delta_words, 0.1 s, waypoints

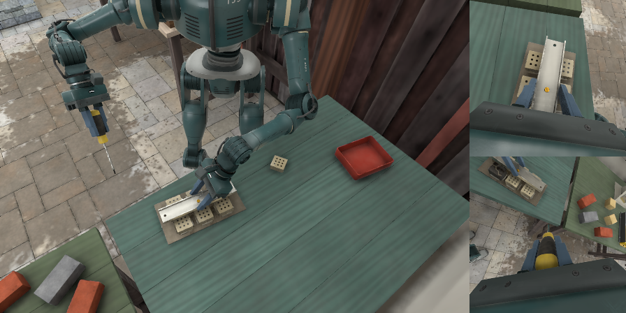R -382 628 548, 22 79 -57, -39 -46 -79, 28. L -110 780 411, -55 79 -27, -44 0 90, 45. Base. Camera 837, 0 81 59, 100 0 0

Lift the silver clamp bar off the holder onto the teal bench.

R right 1 up 1 away 1 tipaway 0 close 28 L right 10 up 10 near 10 tipaway 0 close 10 B500500500
